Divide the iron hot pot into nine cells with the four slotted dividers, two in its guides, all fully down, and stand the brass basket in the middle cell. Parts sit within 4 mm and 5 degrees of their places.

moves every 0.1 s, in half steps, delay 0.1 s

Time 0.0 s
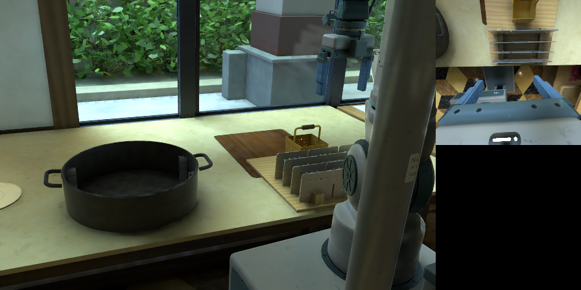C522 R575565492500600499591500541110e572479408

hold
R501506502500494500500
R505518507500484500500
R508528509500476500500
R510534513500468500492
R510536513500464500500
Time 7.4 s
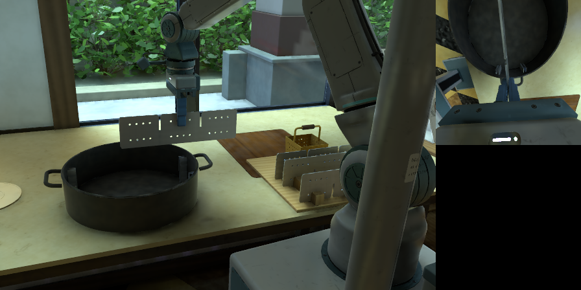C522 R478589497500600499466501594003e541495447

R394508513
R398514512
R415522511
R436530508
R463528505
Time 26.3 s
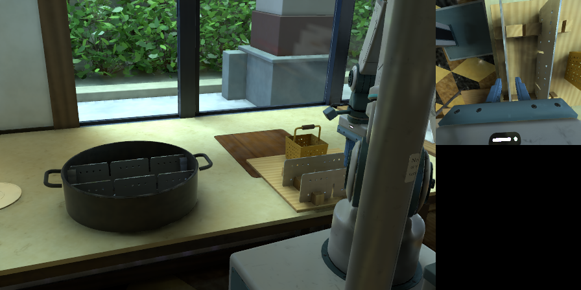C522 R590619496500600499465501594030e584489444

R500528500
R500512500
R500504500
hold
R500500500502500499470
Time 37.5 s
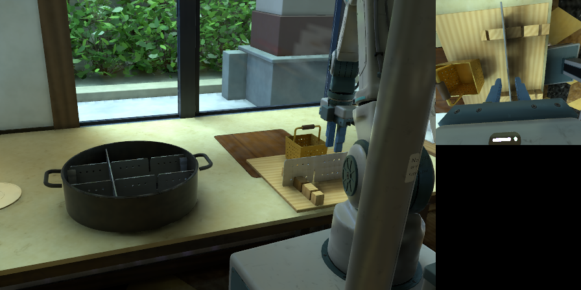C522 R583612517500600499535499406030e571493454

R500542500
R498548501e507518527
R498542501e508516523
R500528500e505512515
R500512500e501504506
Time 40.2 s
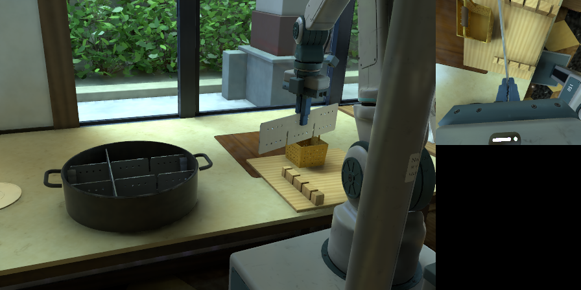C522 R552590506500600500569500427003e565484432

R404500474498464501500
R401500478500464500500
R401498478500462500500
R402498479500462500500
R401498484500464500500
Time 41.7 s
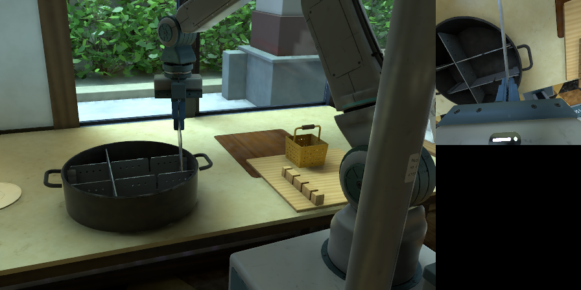C522 R477591494501600500598499517003e540495446

R433530492501480502500
R461528495500488500500
R482522499
R496510500
R502504499
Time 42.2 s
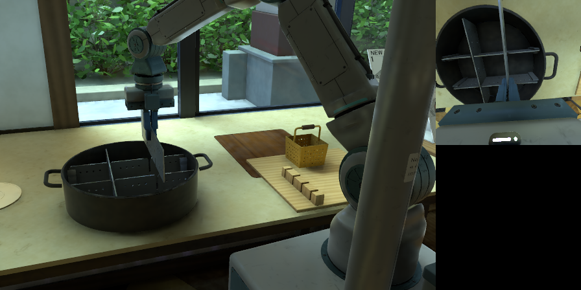C522 R462598492501600500594499533003e530502451

hold
hold
hold
hold
R501506502498498501500
R502514504
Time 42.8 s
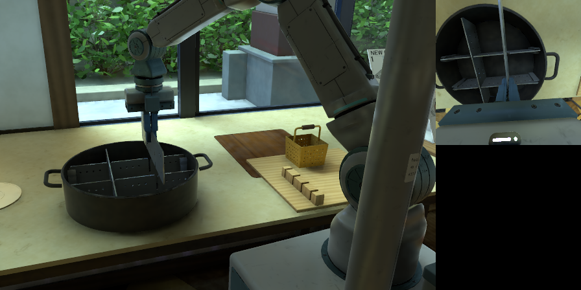C522 R463599492501600500594499533003e531502451

R502522504
R503526501
R500534500
R500542500
R500542500
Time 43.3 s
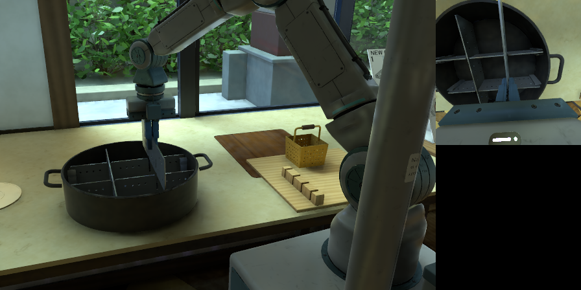C522 R463605493500600499594500534003e529504453

R502536499
R500530500
R500526500
R500532500
R500538500
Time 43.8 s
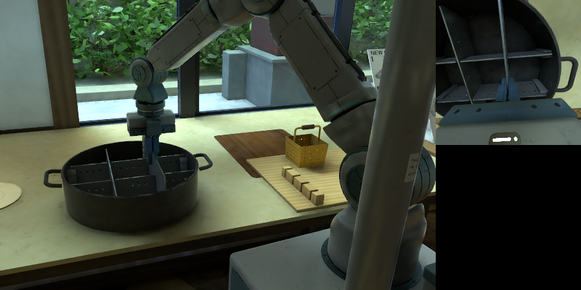C522 R463615493500600499594500534003e526509456

R501538502
R500530500
R500522500
R500514500
R500508500
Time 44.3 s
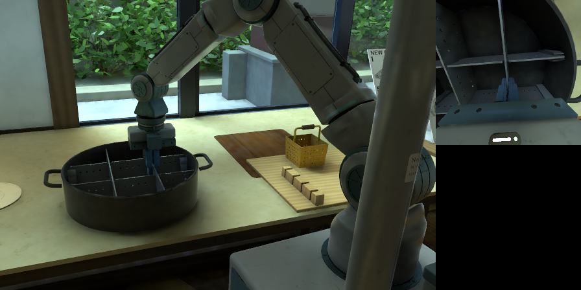C522 R463623493500600499594500534003e524512458

hold
hold
R500502500500500500527
R501500502
hold
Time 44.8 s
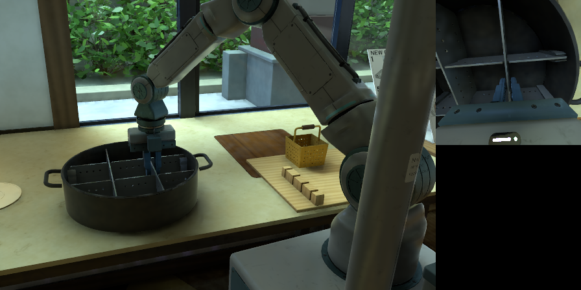C522 R463624493500600499594500534030e524512458

R500498500
hold
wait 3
R502484499
R502466499
R505438502500498500500
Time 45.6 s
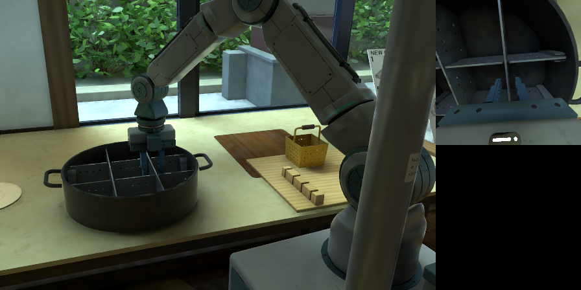C522 R463622493500600499594500534030e525510457

R511418504500494500500
R527408512500484500500
R547414523500472500503
R565434535500466500500
R578454540499464498500
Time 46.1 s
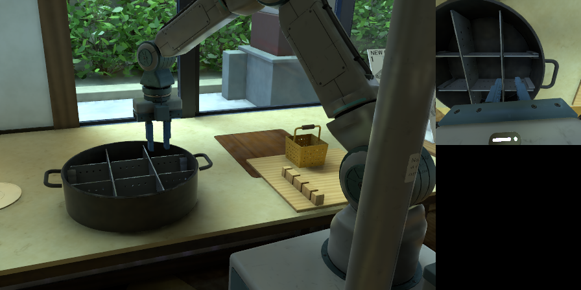C522 R470601496500600500588500547033e536501453

R585474544499462498500
R590488546500462500500
R591496548500462500500e558490514
R591500548500464500504e557494517
R590500546500464500500
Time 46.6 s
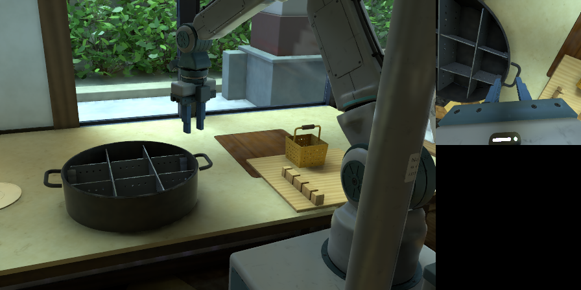C522 R492596508500600500567500574034e552497455

R590500546500462500500
R590500546500462500500
R591500548499464498503
R591500548501464497500
R591500548502462499500
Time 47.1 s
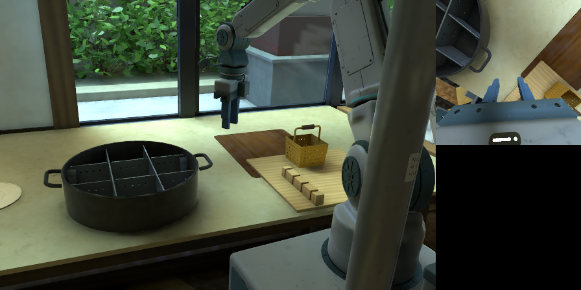C522 R516596520500600499539501592040e564497458

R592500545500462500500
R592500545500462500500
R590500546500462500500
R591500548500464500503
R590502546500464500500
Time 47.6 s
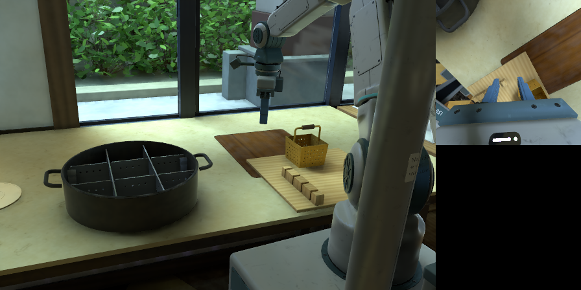C522 R537596531500600500508500600040e574499461

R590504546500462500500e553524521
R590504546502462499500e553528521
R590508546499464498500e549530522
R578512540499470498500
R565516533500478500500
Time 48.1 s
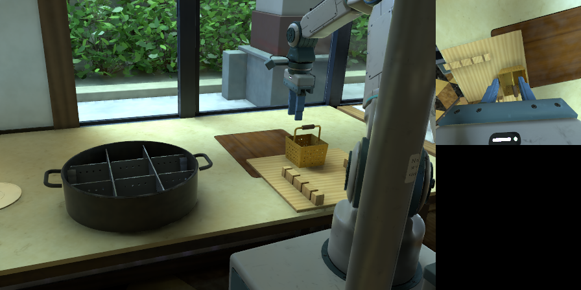C522 R561597544500600499475501597043e587505467

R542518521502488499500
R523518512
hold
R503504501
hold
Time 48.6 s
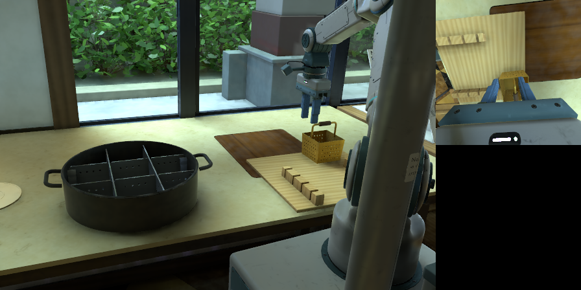C522 R571601549500600499465501594043e592510470

hold
R507494506
R519488514500498500500
R537486525
R551488532500496500500
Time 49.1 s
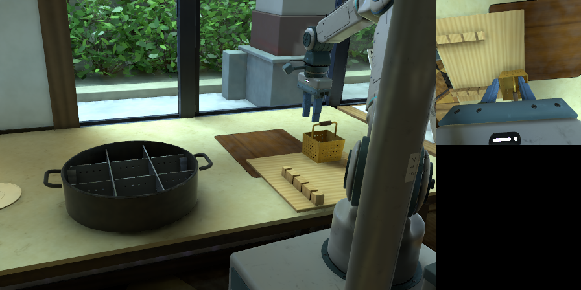C522 R573600551500600500464500593043e593511471

R555496535500496500500
R548506531500496500500
R536510522
R521508513500498500500
R509504505
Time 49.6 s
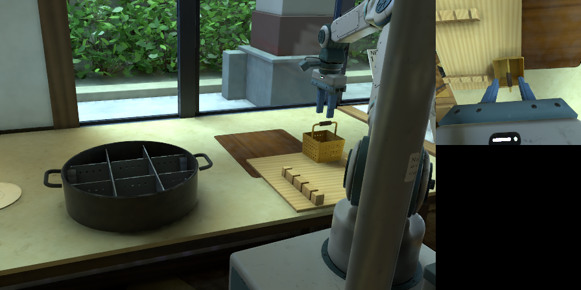C522 R585600558500600499462501592043e597517475

hold
hold
hold
R500512500
R499528503
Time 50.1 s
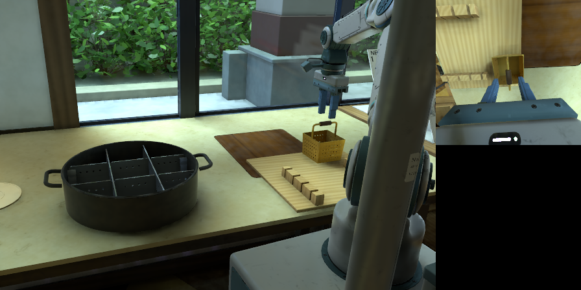C522 R586601559500600500461501592043e597518475

R499544503
R498550501
R500542500
R500528500
R500514500
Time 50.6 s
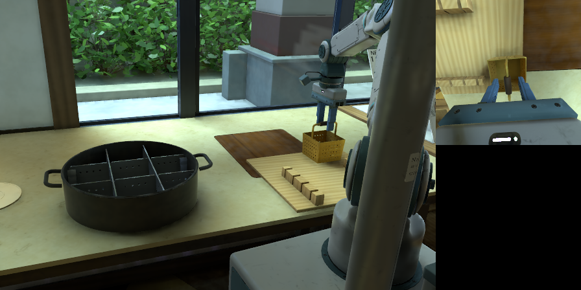C522 R586612559500600499461501592043e598521478

hold
hold
R500500500500500500460
R500500500500500500460
R500500500500500500472
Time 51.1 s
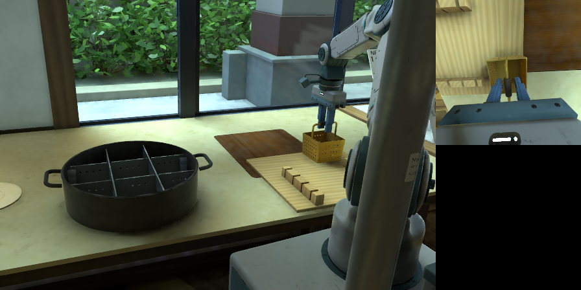C522 R586612559500600499461501592013e598522478

hold
hold
R500500500
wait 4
R500486500
R500468500
R497442499
R494422496
R482404493
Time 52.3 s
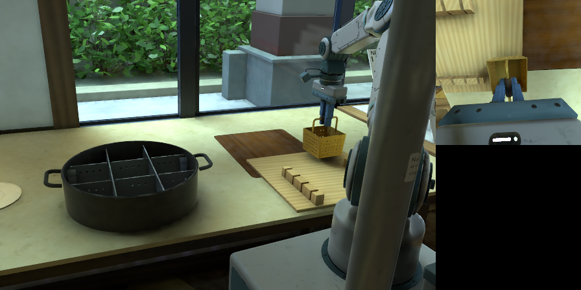C522 R586606559500600499461501592013e597519476

R468398486500502500500
R444408476
R425426467e472460471
R410452463
R402472460
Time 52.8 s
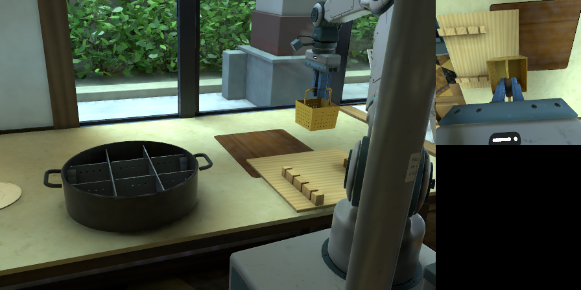C522 R574583554500600500462500593013e591509469

R396488456
R395496454500502500500
R399500452
R398500451
R397498449
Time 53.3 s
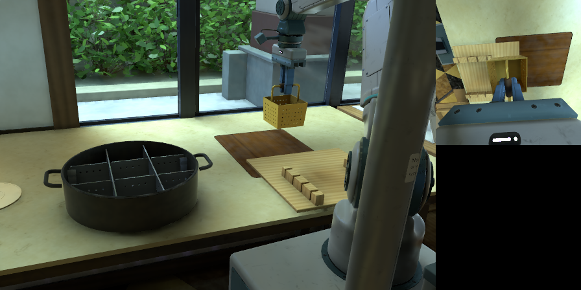C522 R548580543501600500463500593013e581501464

R399498448501502502500
R399498448
R400498445
R400498445
R400500445e462500497
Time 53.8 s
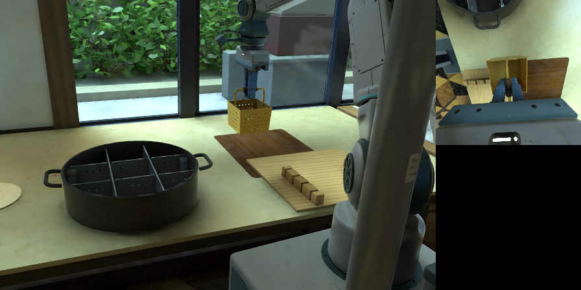C522 R522580529500600500464500593013e570497459

R402500445498502501500
R402500445
R401498443
R401498443
R403498442
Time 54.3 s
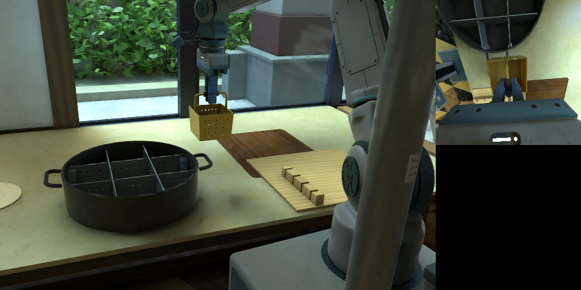C522 R493580513500600500465500594013e556498458

R403500442500502500500
R402500445
R402502445
R402506445
R406512445
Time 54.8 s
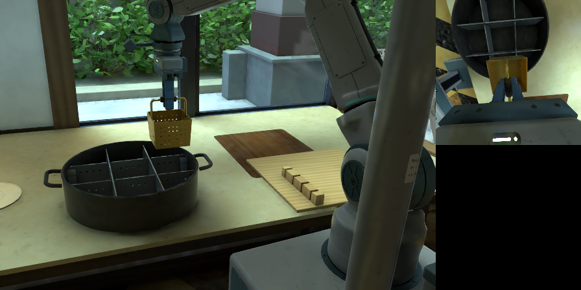C522 R467580498501600500466500594013e541502457

R420522452
R438530464500502500500
R463530479
R483524490
R497514497
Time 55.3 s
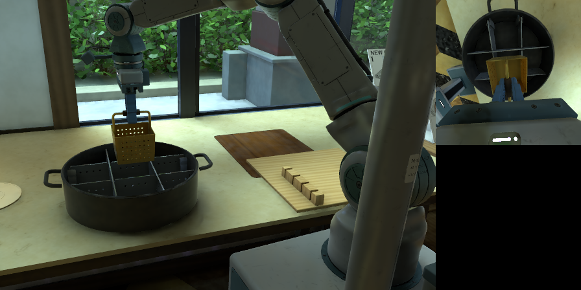C522 R451587488501600500467500594013e530508457

hold
hold
hold
hold
R500508500501500502500
R498518501
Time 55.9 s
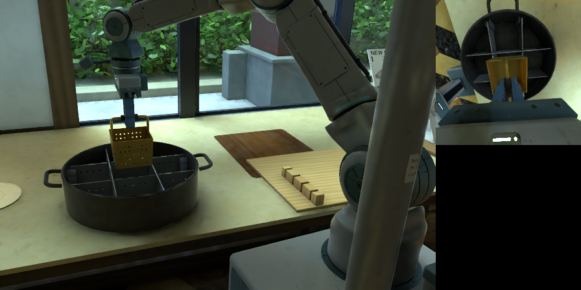C522 R450589488500600500467500594013e530508458

R501524502e500508511
R500526500e498510512
R500528500
R499530498
R500538500
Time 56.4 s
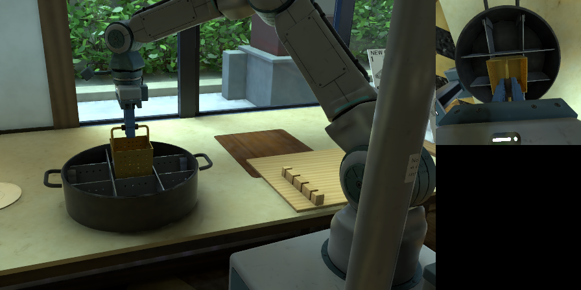C522 R450596488500600500467500594013e530510460

R500548500
R500554500
R500554500
R501548502
R502540499
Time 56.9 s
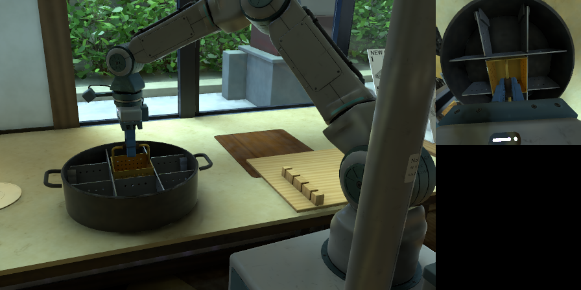C522 R450609488500600500467500594013e527515463

R501528502
R501518502
hold
hold
hold
R502502499500500500529
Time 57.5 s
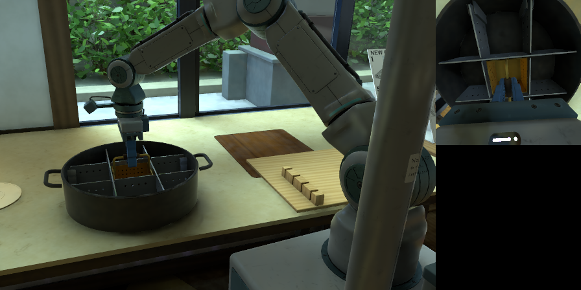C522 R450614488500600500467500594013e526516463

hold
R500500500
R500494500500500500511
R499482498
R500466500500500500512
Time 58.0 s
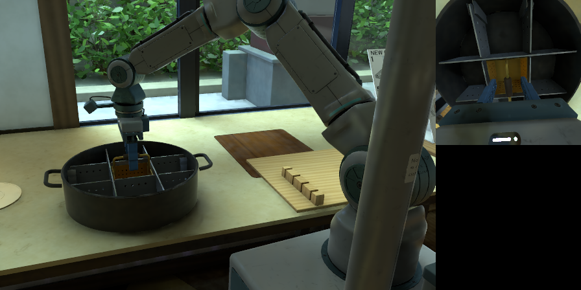C522 R450613488500600500467500594053e526516463

R500438500
R502414499500500500511
R511400491
R523400483500500500511
R545414467
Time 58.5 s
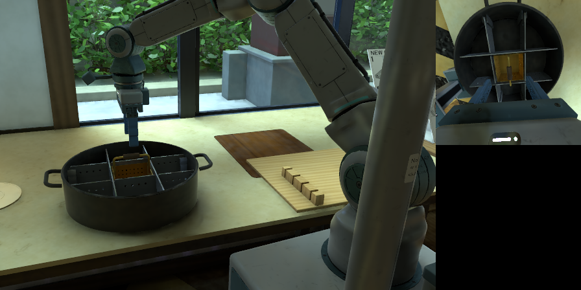C522 R452594487500600500467500594087e530509459

R562434456500500500512e563438460
R565458454
R559478459500500500511
R541494469
R528498479
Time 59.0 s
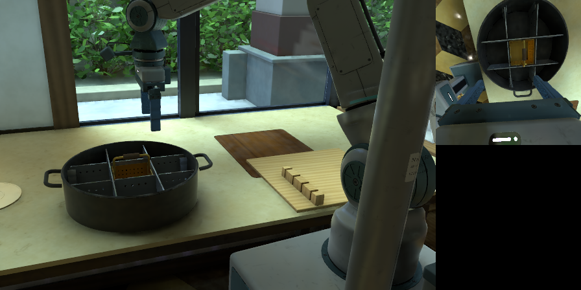C522 R467581476499600501467499594110e546493447

R514500492
hold
hold
hold
hold
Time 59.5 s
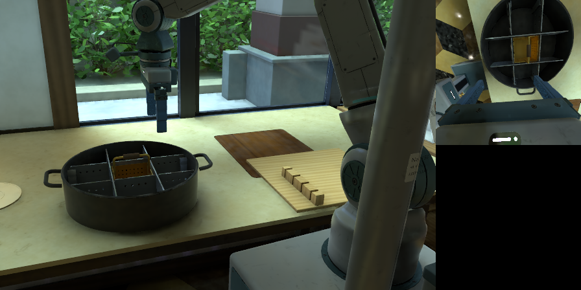C522 R469581475500600501467499594110e547492445

hold
hold
hold
hold
